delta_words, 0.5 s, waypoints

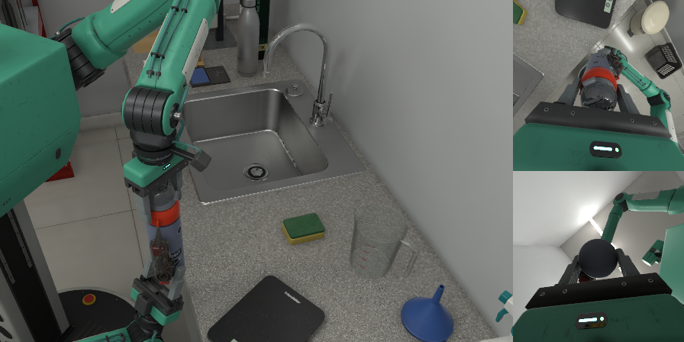R -152 850 671, 27 -91 32, -74 1 67, 67. L -151 684 672, -1 100 -1, -60 -1 -80, 68. Camera 1911, 2 66 75, 100 -4 0

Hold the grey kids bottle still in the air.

R left 1 down 1 near 1 tipaway 0 close 10 L up 3 away 1 ccw 59 tipright 1 close 10
